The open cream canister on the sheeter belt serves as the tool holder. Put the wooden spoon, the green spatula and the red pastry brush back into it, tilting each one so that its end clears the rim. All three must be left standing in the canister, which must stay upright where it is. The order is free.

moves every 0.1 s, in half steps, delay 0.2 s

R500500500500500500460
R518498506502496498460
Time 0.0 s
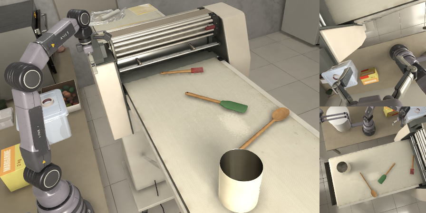C537 R420623487500600500534500406092

R547498513506488499460
R576498524512482497460
R595498534517476496460
R602502545519474492460
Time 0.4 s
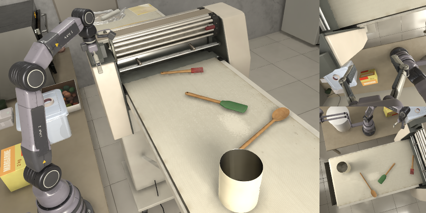C537 R426623488501600503539503408074

R599510552519472490460
R592516560522470486463
R586522563522470484500
R578526562522470484500
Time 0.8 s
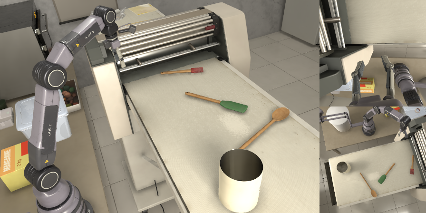C537 R447624498505598517557511418037

R574530562522472484500
R570532561524472482500
R569534557524474480500
R565534553524474482500
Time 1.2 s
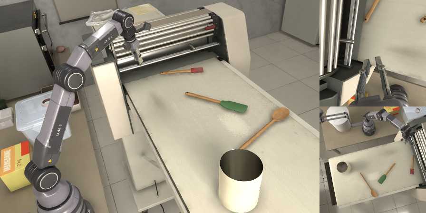C537 R464630511511594534574515435014

R563534551524474482500
R562534546526474483500
R558536544526474483500
R554538544526474483500
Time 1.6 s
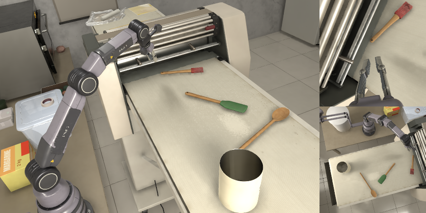C537 R478637521514584552587514453014

R548540545524474480500
R542540540524478480500
R536540540522482482500
R529538535518486484500
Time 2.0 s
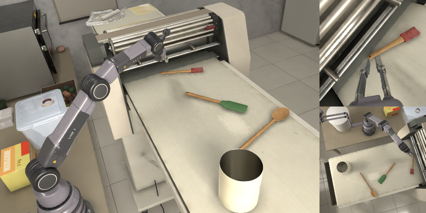C537 R489645530514572568596508472014

R521536530511490487500
R512524519507494493500
R505512511
hold
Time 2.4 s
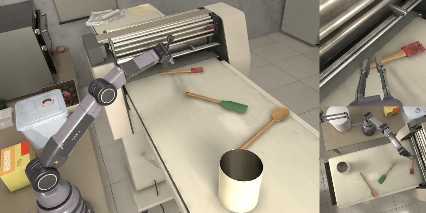C537 R494653537514563577598501481014

hold
R500504502
R500522516
R501540532
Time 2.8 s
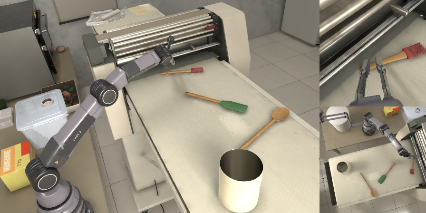C537 R495654538514562577598500482014

R502548536
R503546534
R503538526
R502528518
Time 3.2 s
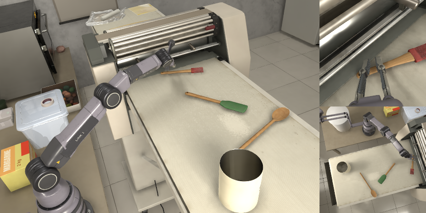C537 R495662543514562577598500482014

R500514498498502500500
R496504478494502501500
R494498459488504501500
R491500447484504502500
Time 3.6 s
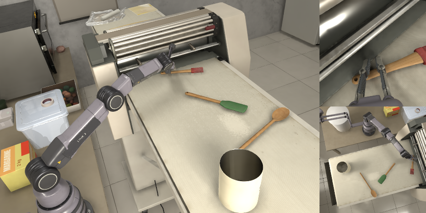C537 R495666545515563576598500481014

R495500435481506504500
R501500428479508506500
R513500427477510506500
R523500432477512506500
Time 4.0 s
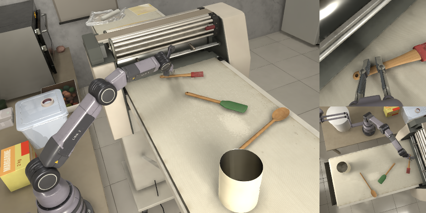C537 R494666534516572568597500478014

R528500441479512504500
R527498450483512504500
R518488464489514505500
R504474476494518503525
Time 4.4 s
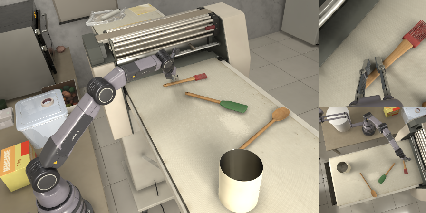C537 R498666520518581555595500470014

R494466477494524503500
R491468473494530503500
R489470469494534503500
R489470471494534503500
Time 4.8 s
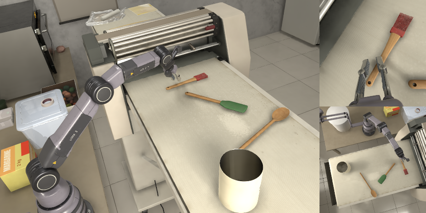C537 R499661514523585548590501456021

R491474473494530503500
R492480475494526503500
R492486479496522504500
R494488483498516502500
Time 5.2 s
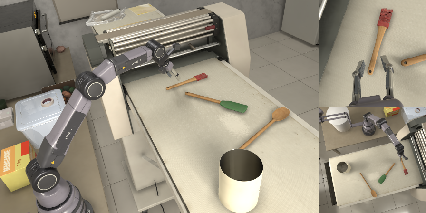C537 R497655508531587538578500437039

hold
R498498498
R500500500500502500500
hold
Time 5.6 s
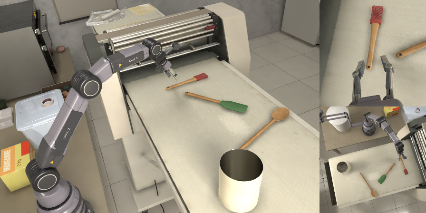C537 R496653505533588534571500430039

hold
R494500503500510500500
R485502505500520500500
R481504506500530500500
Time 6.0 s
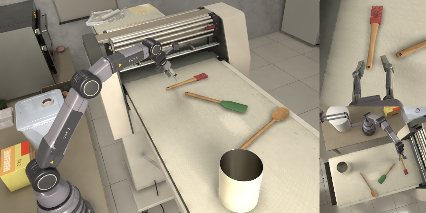C537 R496653505533588533570500429039

R481508506500534500500
R483514508500534500500
R487524507498532500500
R497540508498524500500
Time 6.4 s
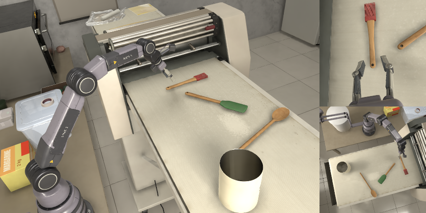C537 R492654507540588525553500415039

R505550509500514500500
R509548509500506500500
R510536505
R506518503
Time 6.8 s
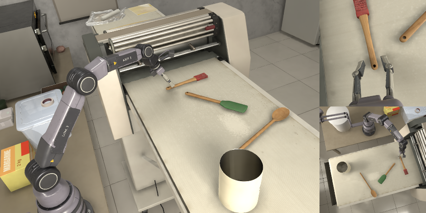C537 R492663509543588519540500408039

R502506500
hold
hold
R500500500500500500461
hold
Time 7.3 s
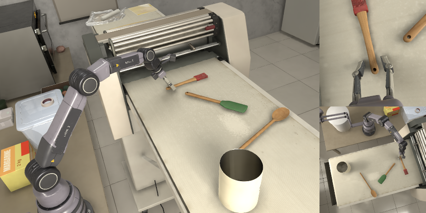C537 R493666509543588518540500408039

hold
hold
hold
hold
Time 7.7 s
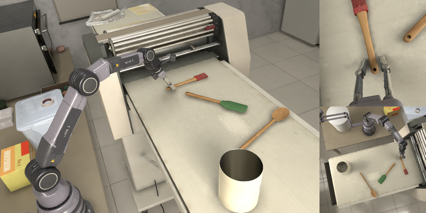C537 R493666509543588518540500408024

hold
hold
hold
hold
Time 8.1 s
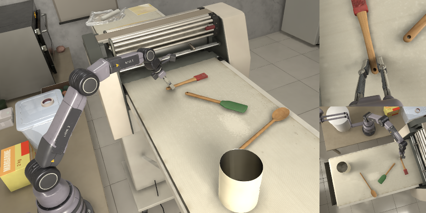C537 R493666509543588518540500408017

R498480478492498499500
R499460452482496500500
R502446426474494499500
R503446408468494499500
R507448396466492499500
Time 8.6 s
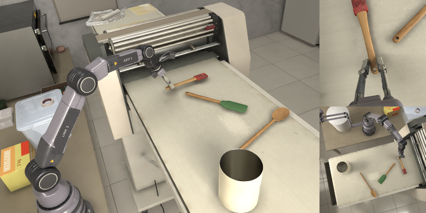C537 R492661503543590512542492409017

R509452394464492500500
R511452395464494500500
R511450395464494500500
R511452395464492500500
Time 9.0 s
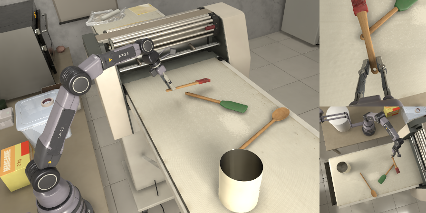C537 R493650481542590492547470417017

R511452395462492500500
R511450397462492500500
R511448397464492500500
R510444399464492498500
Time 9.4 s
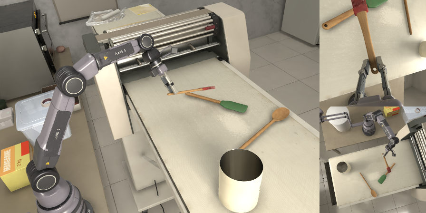C537 R495640459543585471551450430017

R508444400464492500500
R506442400462494500500
R506440400462494500500
R508438402462494500500
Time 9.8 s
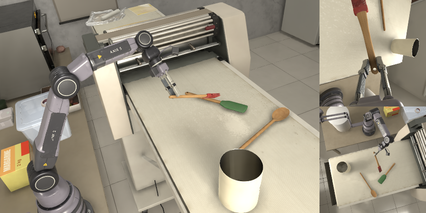C537 R497629438544576452556435449017

R506438402464494500500
R506438402464496502500
R506440400462496502500
R508442400462496502500
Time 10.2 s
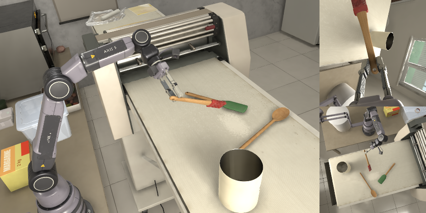C537 R498616417546561435558424470017

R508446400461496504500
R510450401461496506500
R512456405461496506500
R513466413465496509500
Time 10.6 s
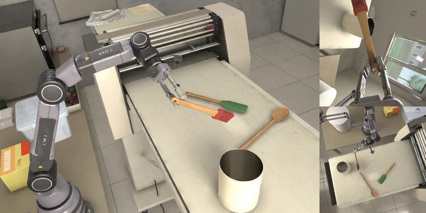C537 R499604396546542422562421494017

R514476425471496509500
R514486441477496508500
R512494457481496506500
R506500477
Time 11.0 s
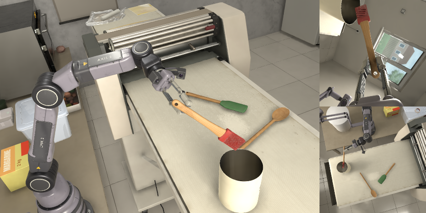C537 R502597378547526416566427514016

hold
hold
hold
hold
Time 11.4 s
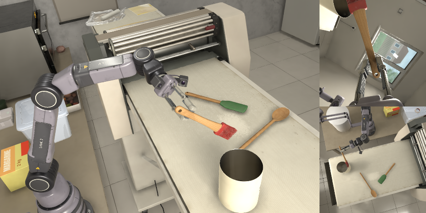C537 R503597374547522415568429519016

R510492481492502501500
R522488462483506504500
R535504449477510510500
R543526452475508512500
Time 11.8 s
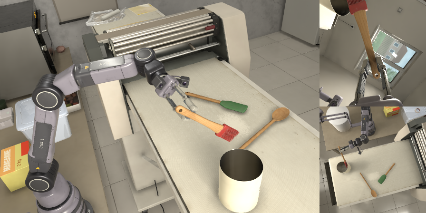C537 R504596371546519414569430521016

R541558472482504514500
R537584496492500515500
R531590507497498514500
R529584509499498512500
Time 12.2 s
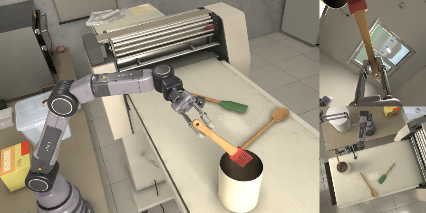C537 R512604364541511409576441527016

R525572507499498512500
R521564506499500512500
R519554506499500510500
R518546506499500508500
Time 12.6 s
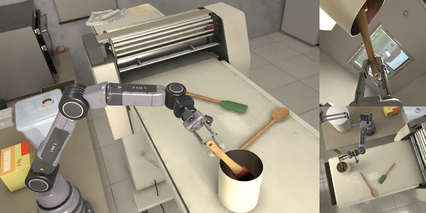C537 R518621365541514410581448529016

R512532503499498506500
R508524503500498504500
R506512501
hold
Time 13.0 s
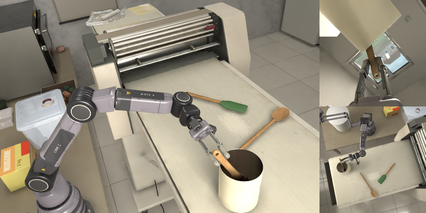C537 R521630366541516410583453529016

R500500500
hold
R500500500500500500513
hold
R500500500
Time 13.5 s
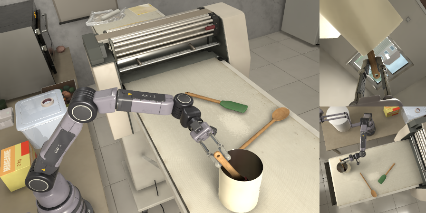C537 R522631366541516410583453530016

hold
hold
hold
hold
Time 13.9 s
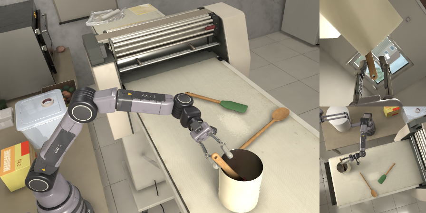C537 R522631366541516410583453530029

hold
R490492523508500499500
R479484544516500498507
R481490550527502495500
R488502541535502493500
R494508536539502492500
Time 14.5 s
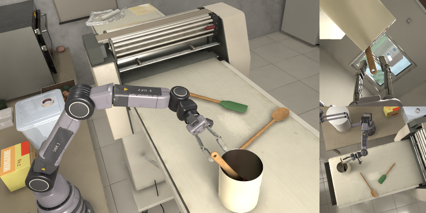C537 R519629372541522411583450526032

R499510532539502492500
R505514531539502492500
R507516531539502492500
R511516531539504492500
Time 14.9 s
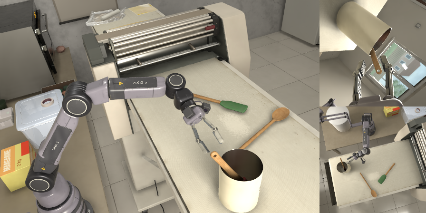C537 R518631379541543420580440509036

R513514529539504492500
R515514528539504492500
R517514528539502492500
R517514526539502492500
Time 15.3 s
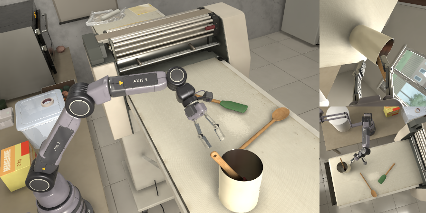C537 R521634386543561433575435489036

R520514524539504492500
R520518522539504494500
R522520522539502494500
R522518520541502494500
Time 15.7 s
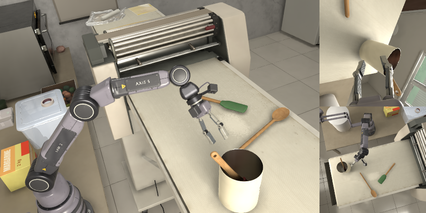C537 R525637391545575451571437469036

R522520520541502494500
R522522520539502494500
R524522519539504496500
R524522519541504496500
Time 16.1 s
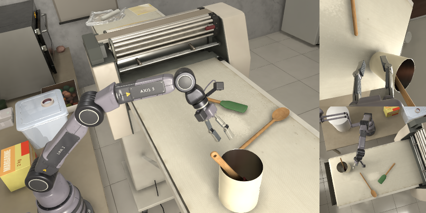C537 R529641395549583474567445450036

R524520519541502494500
R524520519539502494500
R524518519539504494500
R524518519541504496500
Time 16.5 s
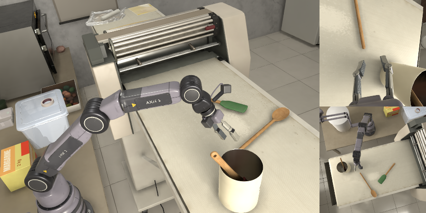C537 R534645399552586497564459435036

R526516521541504496500
R528518521539504496500
R526516521539504496500
R524514519537502496500
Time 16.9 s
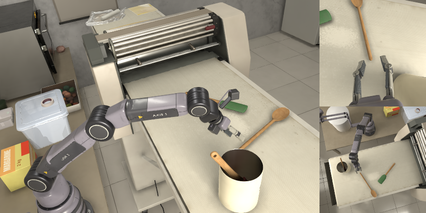C537 R540649403555581519560478423036

R524514517533502495500
R522516516524502496500
R519518514518502498500
R509512509
